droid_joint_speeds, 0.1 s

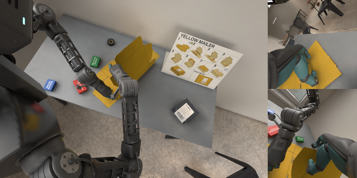R joints 28 33 -41 124 60 -66 -30, 430 -5 179, 26 19 -95, 8 97 22, 29, tips 16 17 107, 16 78 107, 6 44 75, -10 40 66. L joints 62 37 -108 120 16 -44 25, 356 -7 1, 34 6 -94, -17 99 0, 30, tips 16 -16 107, 16 -78 107, 6 -44 74, -10 -40 66. Torso joints 311. Base. Camera 209 -273 913, 31 18 -93, 77 -62 14

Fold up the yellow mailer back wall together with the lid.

[-0.54, 0.60, 0.88, -0.06, 1.09, 0.23, -0.87, 0.69, 0.000, 0.000, 0.000, 0.000, 0.000, 0.000, 0.000, 0.000, 0.000, 0.000, 0.000, 0.000, 0.01, 0.02, 0.00, 0.01, 0.01, 0.01, -0.01, 0.65, 0.000, 0.000, 0.000, 0.000, 0.000, 0.000, 0.000, 0.000, 0.000, 0.000, 0.000, 0.000, -0.002, 0.000, 0.000, 0.00]
